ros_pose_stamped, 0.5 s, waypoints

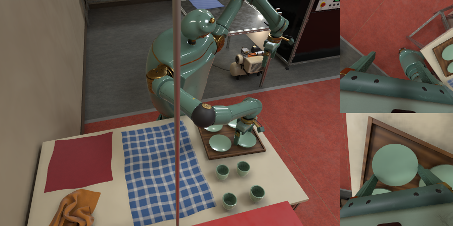R 494 -59 830, 0 0 -100, -13 -99 0, 106. L 390 373 1030, 1 0 -100, 0 -100 0, 110. Base. Camera 734 -900 1774, -47 55 -69, 77 64 -2
right_pose: {position: {x: 0.4936, y: -0.0593, z: 0.8301}, orientation: {x: -0.998, y: 0.065, z: 0.000, w: 0.000}}
right_gripper: {position: 0.1060}
left_pose: {position: {x: 0.3905, y: 0.3727, z: 1.0305}, orientation: {x: 1.000, y: -0.001, z: 0.003, w: 0.001}}
left_gripper: {position: 0.1100}
base: {forward: 0.0000, left: 0.0000, turn_left: 0.000}

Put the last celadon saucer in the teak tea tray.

right_pose: {position: {x: 0.4937, y: -0.0590, z: 0.8280}, orientation: {x: -0.998, y: 0.065, z: 0.000, w: 0.000}}
right_gripper: {position: 0.0960}
left_pose: {position: {x: 0.3903, y: 0.3728, z: 1.0305}, orientation: {x: 1.000, y: -0.001, z: 0.003, w: 0.001}}
base: {forward: 0.0003, left: 0.0000, turn_left: 0.000}
